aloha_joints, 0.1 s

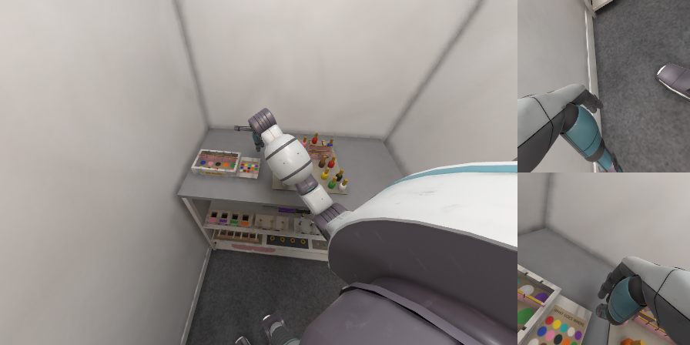R joints 27 24 -3 106 0 -93 42, 687 -401 966, 5 0 -100, 77 -63 4, 12, tips 22 42 154, 30 74 155, 6 74 154. L joints -10 11 -4 49 1 -23 -5, 78 366 272, -48 25 -84, -85 9 51, 119, tips 22 14 152, 30 -130 154, 6 -130 154. Torso joints 563. Base. Head -32 49. Camera 103 -41 1540, 56 -35 -75, -52 -85 0
[-0.179, 0.194, -0.065, 0.860, 0.013, -0.405, -0.094, 1.00, 0.022, 0.014, 0.152, 0.030, -0.130, 0.154, 0.006, -0.130, 0.154, 0.480, 0.417, -0.057, 1.853, 0.006, -1.630, 0.732, 0.10, 0.022, 0.042, 0.154, 0.030, 0.074, 0.155, 0.006, 0.074, 0.154, 0.563, 0.000, 0.000, 0.000, -0.550, 0.848]

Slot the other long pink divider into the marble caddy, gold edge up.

[-0.179, 0.194, -0.064, 0.861, 0.012, -0.406, -0.094, 1.00, 0.022, 0.014, 0.152, 0.030, -0.130, 0.154, 0.006, -0.130, 0.154, 0.429, 0.473, 0.016, 1.874, 0.069, -1.617, 0.696, 0.10, 0.022, 0.041, 0.154, 0.030, 0.074, 0.155, 0.006, 0.073, 0.154, 0.562, 0.000, 0.000, 0.000, -0.549, 0.848]
